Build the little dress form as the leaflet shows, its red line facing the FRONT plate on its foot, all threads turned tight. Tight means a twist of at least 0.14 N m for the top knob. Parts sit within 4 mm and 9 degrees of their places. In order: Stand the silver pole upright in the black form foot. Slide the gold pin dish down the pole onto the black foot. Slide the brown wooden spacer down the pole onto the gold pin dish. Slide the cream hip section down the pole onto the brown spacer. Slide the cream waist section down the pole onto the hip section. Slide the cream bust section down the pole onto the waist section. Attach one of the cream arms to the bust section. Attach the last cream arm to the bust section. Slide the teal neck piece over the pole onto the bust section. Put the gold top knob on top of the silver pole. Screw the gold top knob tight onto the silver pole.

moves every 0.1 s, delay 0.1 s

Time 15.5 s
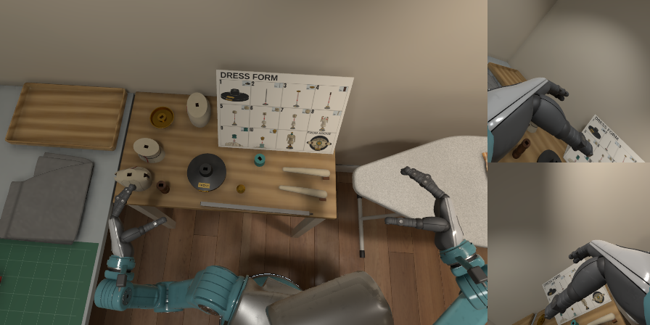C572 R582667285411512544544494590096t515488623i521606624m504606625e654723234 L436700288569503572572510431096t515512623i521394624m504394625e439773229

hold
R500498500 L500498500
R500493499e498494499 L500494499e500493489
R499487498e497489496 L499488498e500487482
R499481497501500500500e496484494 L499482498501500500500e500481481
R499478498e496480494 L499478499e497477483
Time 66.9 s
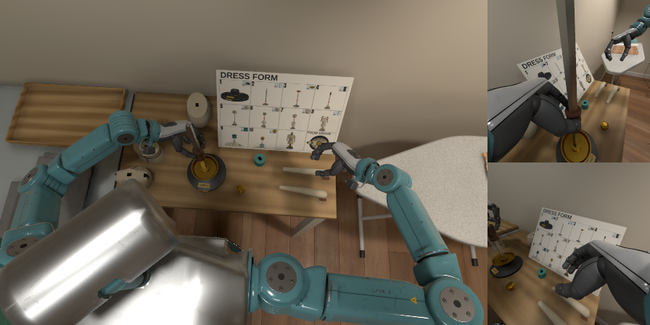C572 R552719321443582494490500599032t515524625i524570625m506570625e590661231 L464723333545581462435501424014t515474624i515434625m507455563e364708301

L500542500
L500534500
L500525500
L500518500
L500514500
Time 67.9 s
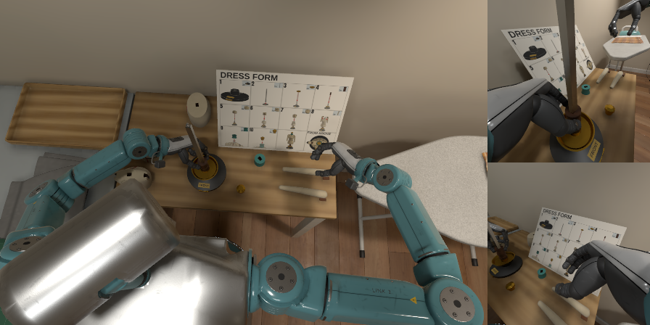C572 R552719321443582494490500599032t515524625i524570625m506570625e590661231 L464746333545581462435501424014t515473624i515434625m507455563e365716294

R487488517501495495500t500489500i500511500m500511500 Lt500501500i500501500
R479482528501492492500t500484500i500516500m500515500 Li500499500
R474478535502490490500t500482500i500518500m500517500 Lt500501500i500498500
R468475541503489488500t500481500i500518500m500518500 Lt500501500i500498500
R465473543504488487500t500484500i500516500m500518500 L499499501t500503500i500498500
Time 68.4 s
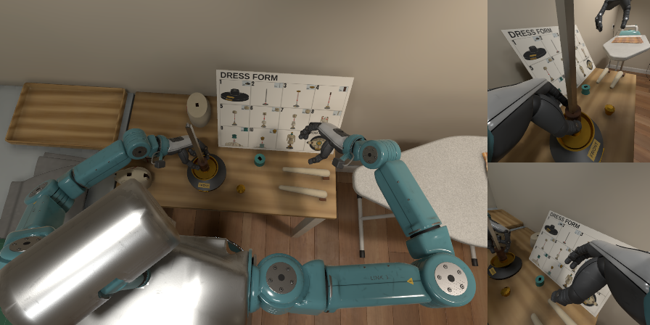C572 R543711333454588489477500597067t515506625i524589626m506588626e591663243 L464746333545581462435501424017t515476624i515431626m507455563e365716294

R462473543504488487500t500485498i500514499m500516500 L494492505t500508500i500492500m500501504
R460475542505488487500 L488485510t500510500i500490500m500502507
R458478541506487487500e476492560 L484479514m500501509
R456480540507487487500e471488557 L481476515
R453482538507487488500t500499500e466487554 L480475516m499499505
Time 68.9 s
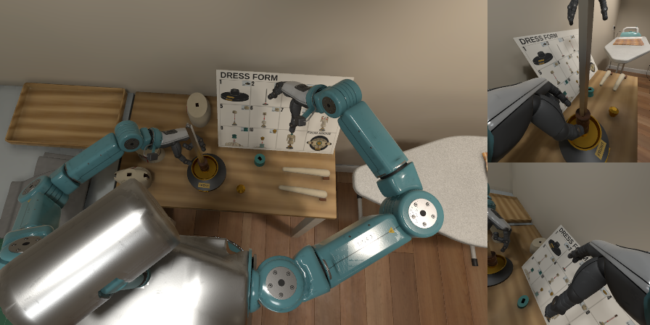C572 R523699355479597489456500590096t515489623i524605624m506606626e583664275 L459740337545581463435501424031t514485624i515421626m507457570e362713296

R451485536508487488500 L480475516t501500500
R449489534509487488500 L478474516500498500500e487482506
R447493531509486488500 L474475516500495500500m500500501
R445499528510486488500 L463477514500490501500
R443505525511486489500 L452481511500487501500
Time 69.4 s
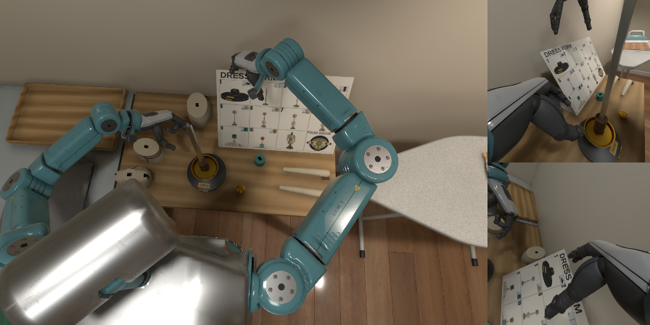C572 R498693374502600501435501576096t515488623i524605624m506606626e562657301 L446726346547581465439501421032t515486624i515421626m506456574e355705298

R442511520512486490500 L444485508500485500500
R443517516512486490500e456501520 L441489506500485500500
R446527511513486491500e462506515 L440492504500486501500
R450534506513485492500 L441495502500487501500
R456543501513486492500 L446497501499488500500
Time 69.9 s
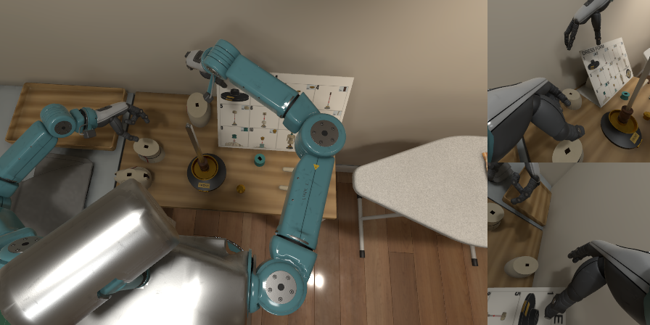C572 R469701384518595525418500558096t515488623i524605624m506607626e539657314 L417720350553582478461501408032t515486624i515421626m506457574e337695285

R463548497513487493500 L452497501499490500500
R471554493512488495500 L463498501500492501500
R479557490511488496500 L475498501500494501500
R486558488510489496500e495532497 L487499501
R493556489509491497500e497531495
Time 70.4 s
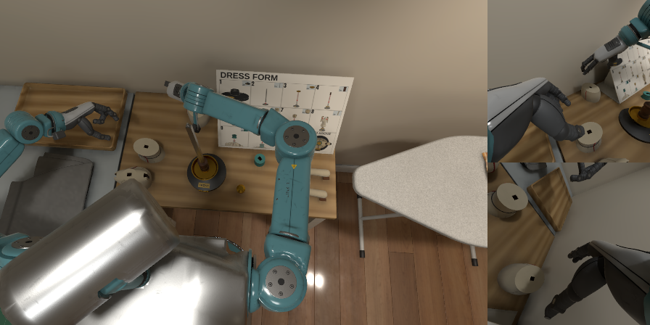C572 R453728382520585548407500538096t515488623i524605624m506607626e528671316 L397719351556582487476500403032t515486624i515421626m506457574e326684273

R498547493507494498500
R501538498504496499500
R503528504502497499500
R503520507
R502510506
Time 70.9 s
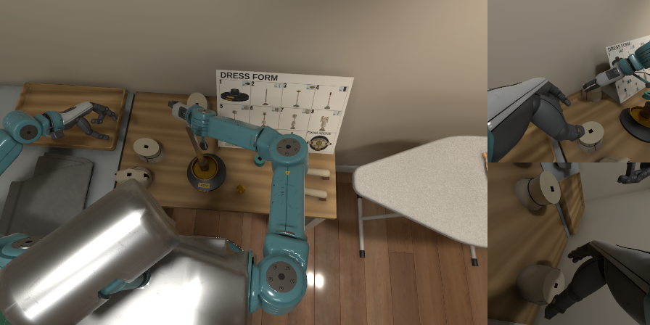C572 R453748381517580557404500529096t515488623i524605624m506607626e526685313 L396719351555582486476500403032t515486624i515421626m506457574e326683272

hold
hold
R500500500
hold
R501504502
R502509507
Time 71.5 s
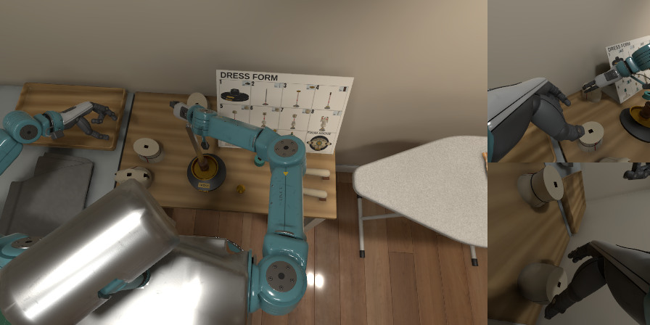C572 R453750382517580557404500529096t515488623i524605624m506607626e525686313 L396719351555582486476500403032t515486624i515421626m506457574e326683272

R503514510
R503515511
R504515511501500500500
R503513510
R503513509t500505501i500495501m500494499
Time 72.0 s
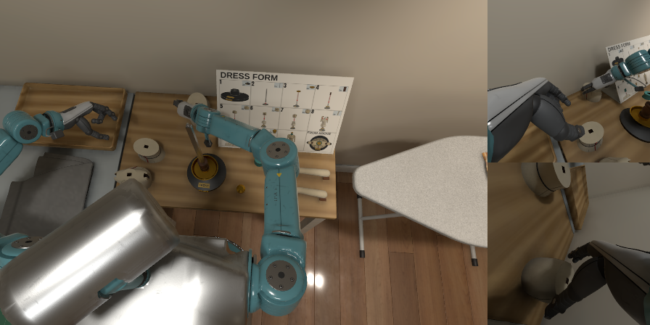C572 R455757387517580558404500529096t515488623i524605624m506607626e521689312 L396719351555582486476500403032t515486624i515421626m506457574e326683272

R503512508t500511501i500490501m500489499
R502509506t500511501i500488501m500489500
Rt500506500i500496500m500494500
Rt499500500i500501500m500494500
Rt500509501i500498500m500497500
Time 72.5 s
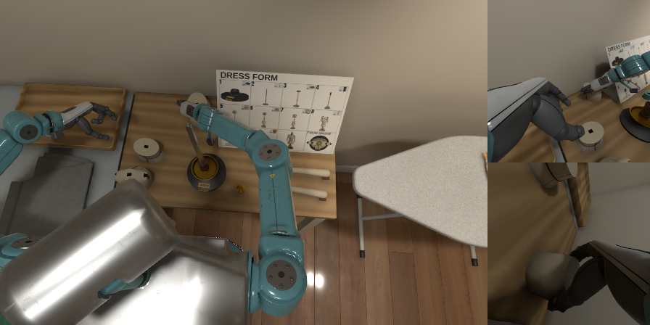C572 R455761390517580558404500529084t515497624i524596626m506596625e517690312 L396719351555582486476500403032t515486624i515421626m506457574e326683272

Rt501518502i499493501m500493500
Rt502525501i499489501m500491500
Rm500490500
R500499501i499489501m500488500
R500489500
R500477500
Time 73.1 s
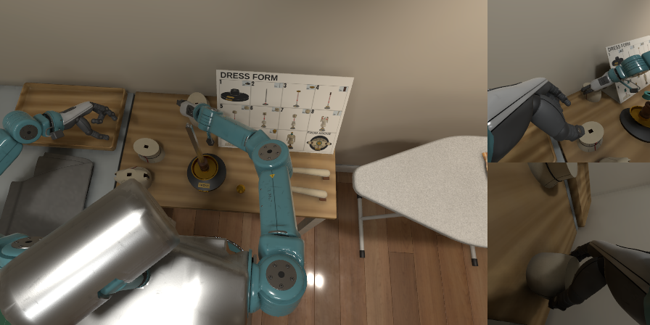C572 R455761390518580558404500529081t515500625i524595626m506596625e517690312 L396719351555582486476500403032t515486624i515421626m506457574e326683272

R498465498500496500500t500522500
R497458495500492500500e517466509
R496451492500489500500e519458509
R497447490500487500500e519453506
R499445489499486500500
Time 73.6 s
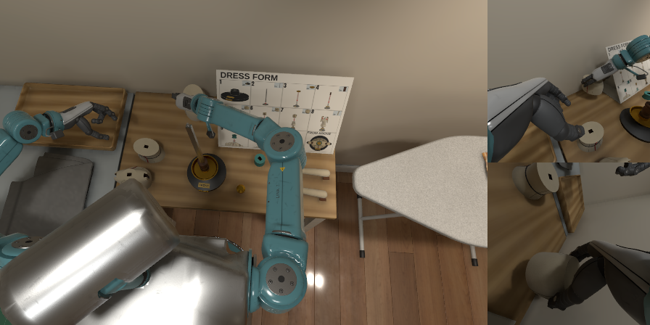C572 R454743389512579560402500520080t516500625i524595626m506595625e525677316 L396719351556582486476500403032t515486624i515421626m506457574e326683272

R502444489499485500500
R503445488500485500500
R505445487500485500500
R506445486500485500500
R507445486500485500500
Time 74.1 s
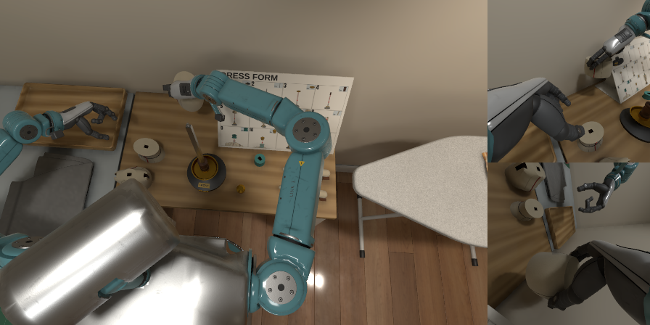C572 R455715382496580561400500494080t516500625i524595626m506595625e535658315 L396719351556582486476500403032t515486624i515421626m506457574e326683272

R508446485499485500500e516487493
R509446484499485500500t498522500e515486492
R510446482500485501500e513486493
R511448480500485500500e510487494
R511449478500484500500e508487494
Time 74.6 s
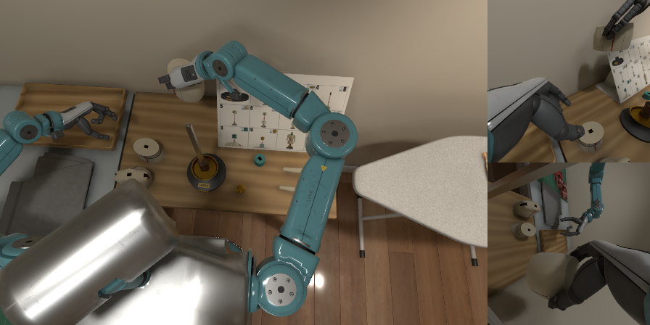C572 R458687374480580557405500467080t515500625i524595626m506596625e544651311 L396719351556582486476500403032t515486624i515421626m506457574e326683272

R510450476499484500500e506485494
R510452472499484500500e505485494
R510455469500483500500e504484494
R510460464500482500500
R509465460499481500500
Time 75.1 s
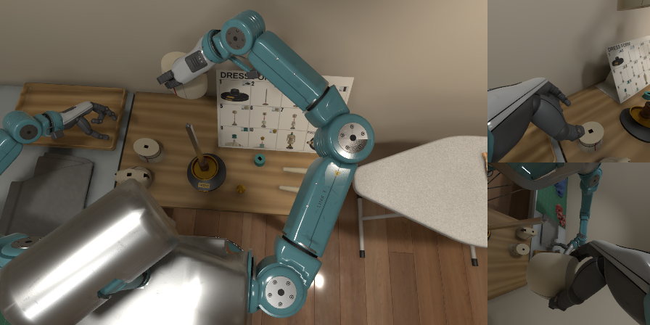C572 R463662360465580549419501442080t514500625i524595626m506596625e547644308 L396719351555582486476500403032t515486624i515421626m506457574e326683272

R507474454499480500500
R504487452500480500500t501522500e510498494
R502501458500484500500
R501512468499488500500
R500519482499493500500 L500501500
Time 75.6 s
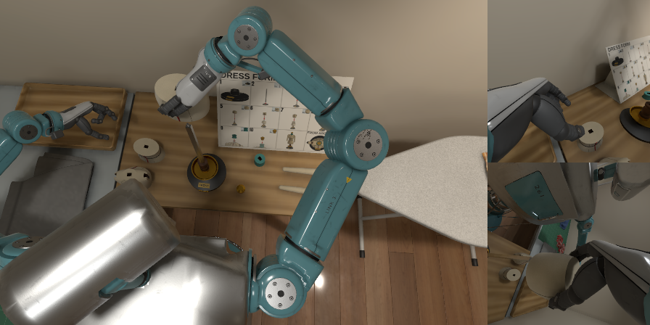C572 R465651336451579536442501418080t515500625i524595626m506596625e552641304 L396718351555582487476500403032t515486624i515421626m506457574e326683272

R500519494
R499513500
R500505500
hold
hold
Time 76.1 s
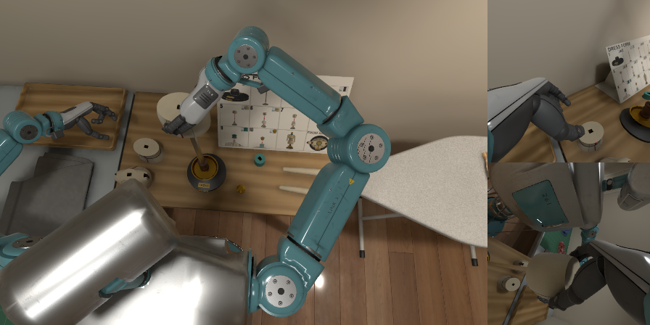C572 R465659332449580532447501415080t515500625i524595626m506596625e554646305 L396719351555582486476500403032t515486624i515421626m506457574e326683272

R500500500499499500500
R500501500
R500502501500498501500
R500502500501498501500
R500502500500498500500
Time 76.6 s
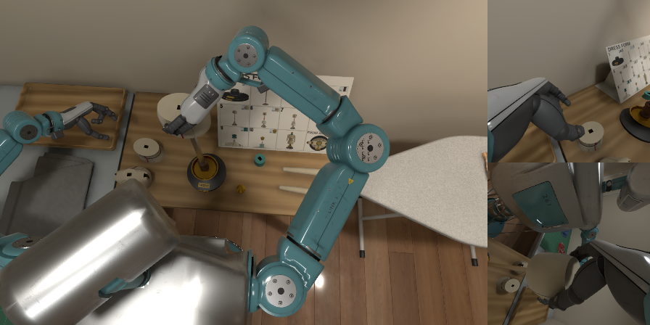C572 R465659332448580531449500414080t515500625i524595626m506596625e554647305 L396719351555582486476500403032t515486624i515421626m506457574e326683272

R500502500500498500500
R500502501500497500500
R500502500
R500503500500498500500
R501503500
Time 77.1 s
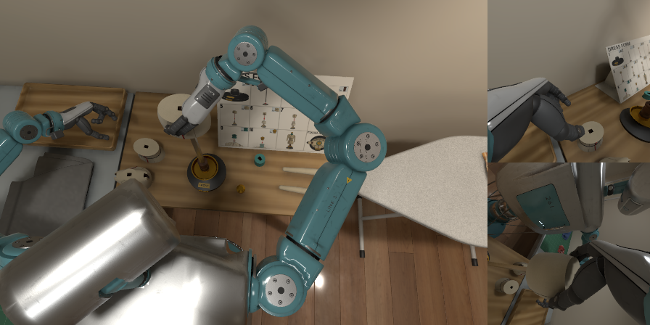C572 R465660332447579529452500412080t515500625i524595626m506596625e553648306 L396719351555582486476500403032t515486624i515421626m506457574e326683272

R501504500
R500504500e503500498
R500505500e503499498
R500505500
R500505500
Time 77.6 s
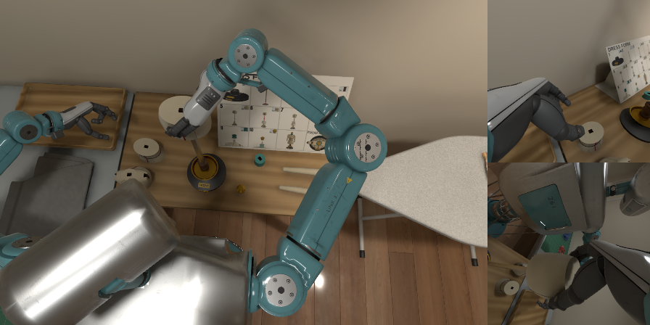C572 R465663332446579528453500412080t515500625i524595626m506596625e554649305 L396719351555582486476500403032t515486624i515421626m506457574e326683272

R500504500
R500505500
R500505500
R500505500
R500505500
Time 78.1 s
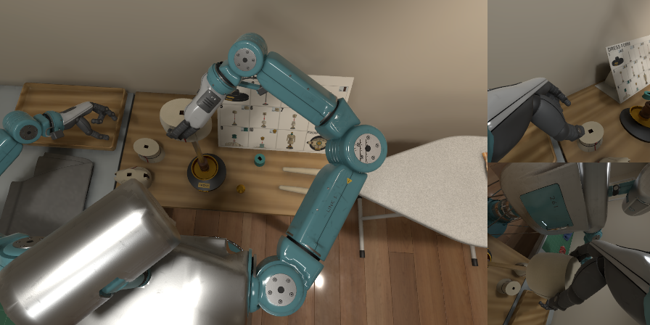C572 R465665332446579528453500412080t515500625i524595626m506596625e554650305 L396719351555582486476500403032t515486624i515421626m506457574e326683272

R500504500
hold
Rt502522500i499488501m500488499
hold
hold
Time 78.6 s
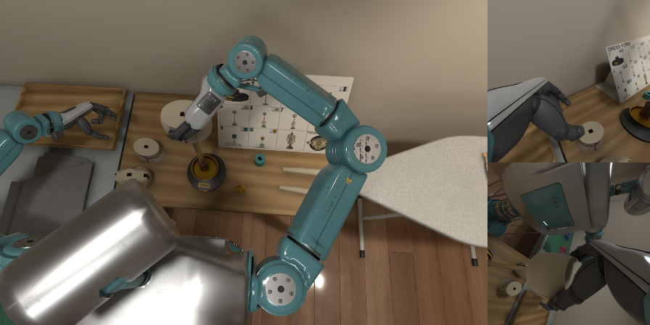C572 R465667332446579528453500412080t515500625i524595626m506596625e555651305 L396719351555582486476500403032t515486624i515421626m506457574e326683272

R501511500
R500523500
R500536500e508518497
R500543500e507520497
R500547499501501500500t499522500e508522496
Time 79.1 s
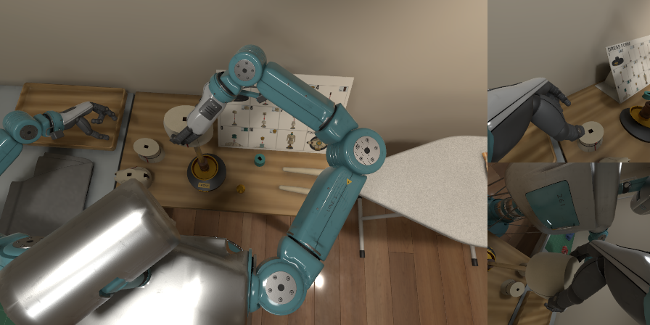C572 R465676332446579528453500412080t516500625i524595626m506595625e556656305 L396719351555582486476500403032t515486624i515421626m506457574e326683272

R500548499e507523496
R500548500500501500500e504523497
R500548500e504523496
R501548499500501500500e503523496
R501548499e502523496
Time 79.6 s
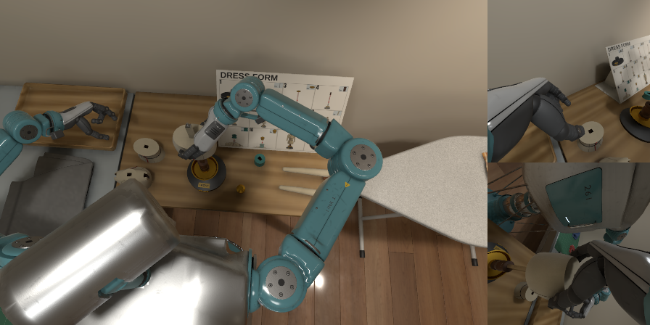C572 R465701332447579530452500412080t516499625i524595626m506595625e559667303 L396719351555582486476500403032t515486624i515421626m506457574e326683272

R500547500500501500500e500523496
R500545500500501500500e499521496
R500536500500501500500e498517497
R500528499e498513498
R500520500
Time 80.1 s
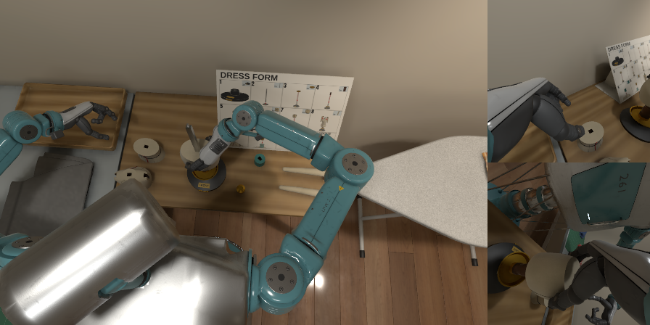C572 R465724332447579530450500413080t515499625i524595626m506595625e559679301 L396719351555582486476500403032t515486624i515421626m506457574e326683272

R500515500
R500508500
hold
hold
hold
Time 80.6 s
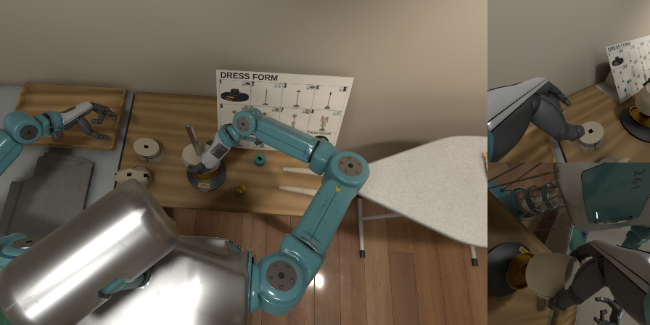C572 R465731332447579531450500413080t515499625i524595626m506595625e558682301 L396719351555582486476500403032t515486624i515421626m506457574e326683272

Lt500503500i501496500m500500504
Lt500511501i504487501m499498521
Lt500520500i505480500m499477542
Lt500522499i506482499m500445545
Lt500517498i506486498m501446530
Lm501458510
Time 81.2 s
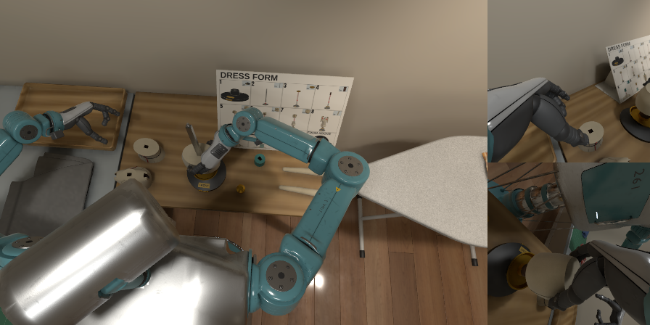C572 R465731332447579531450500413080t515499625i524595626m506595625e558682301 L396719351555582486476500403069t515503625i519402626m505437615e326683272

Lm501480500
hold
Rt500517501i500492501m500492500 L500502500t500498501i500505501m500503500
Rt500506500i500497500m500497500 L500510501t500496501i500507501m500505500
Rt500499500i500501500m500501500 L500520503i500507501m500505500
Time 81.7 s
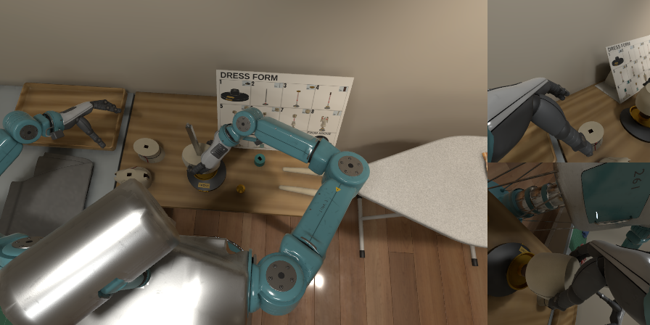C572 R465731332447579531450500413081t515499625i524595626m506595625e558682301 L396719351555582486476500403096t515512623i524396625m506395625e326683272

Rt500499500i500501500m500501500 L500532505500499499500t500494501i500504500m500505500
Rt500499500i500502500m500502500 L501540506t500495501
Rt500498500i500502500m500502500 L505545505
R501499499t500495500i499502501m500506500 L508545504
R507493496t500491499i500508499m500509500 L511538501500499501500t500499500m500501500
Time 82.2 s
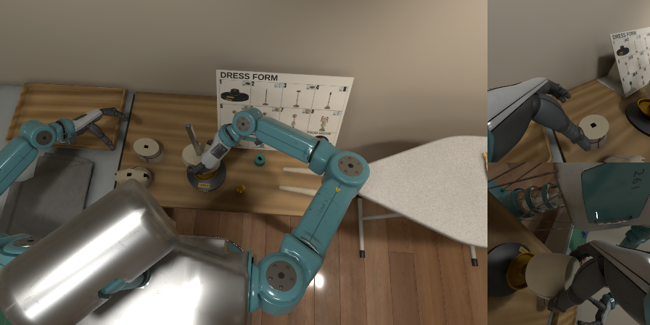C572 R465731332447579531450500413086t515497624i524597625m506598625e558682301 L397736353556581487477500403087t515505625i523403625m506403625e329692273

R513485493 L513529498
R518479489 L513521497t500500499
R521476488i500502499 L511516498500500500500t500499500i500503500m500503500e505507503
R522474488 L506509499t500500499i501500500m501500500
R522475487500501500500e521484483
